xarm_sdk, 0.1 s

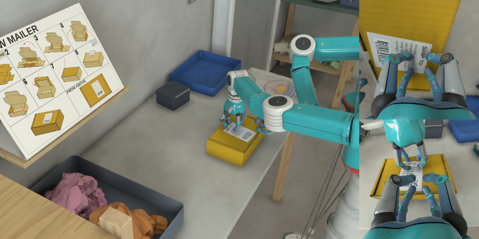R 433 -8 921, 89 -9 -45, -42 -59 -70, 24, tips 0 -18 123, 18 0 123, 0 19 123, -19 0 123. L 540 -1 886, 1 0 -100, 74 67 1, 37, tips 0 26 123, 24 0 123, 0 -25 123, -26 0 123. Base. Camera 217 1285 1868, 32 -74 -59, -92 -40 1
right.set_servo_cartesian([433.1, -7.9, 921.3, -123.0, -34.0, -76.1])
right.set_gripper_position(161)
right.move_thumb(0.0, -18.4, 123.3)
right.move_index(18.3, 0.0, 123.0)
right.move_middle(0.0, 18.8, 123.5)
right.move_ring(-18.5, 0.0, 123.5)
left.set_servo_cartesian([540.1, -1.2, 885.7, 179.5, 0.2, 132.4])
left.set_gripper_position(250)
left.move_thumb(0.0, 25.7, 123.4)
left.move_index(24.3, 0.0, 122.9)
left.move_middle(0.0, -24.8, 123.2)
left.move_ring(-26.0, 0.0, 123.4)
base.move(0.0, 0.0, 0.0)

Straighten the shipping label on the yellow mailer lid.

right.set_servo_cartesian([442.2, -55.4, 929.2, -121.5, -25.4, -79.2])
right.move_thumb(0.0, -18.5, 123.3)
right.move_index(18.5, 0.0, 123.0)
right.move_middle(0.0, 18.8, 123.4)
right.move_ring(-18.4, 0.0, 123.5)
left.set_servo_cartesian([532.9, 2.8, 879.3, 180.0, -0.7, 132.8])
left.set_gripper_position(259)
left.move_thumb(0.0, 26.6, 124.3)
left.move_index(24.6, 0.0, 123.0)
left.move_middle(0.0, -25.0, 123.3)
left.move_ring(-34.3, 0.0, 126.3)
